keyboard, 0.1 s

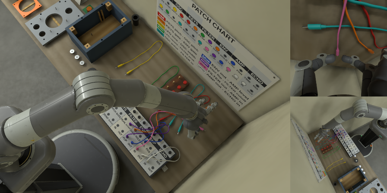R 241 1152 236, 38 92 -11, 45 -8 89, 16, tips 0 -21 158, 30 125 157, 0 19 160, -30 125 157. Base. Camera 1184, -2 95 32, 100 2 0

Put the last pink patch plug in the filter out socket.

> d1 f5 x1
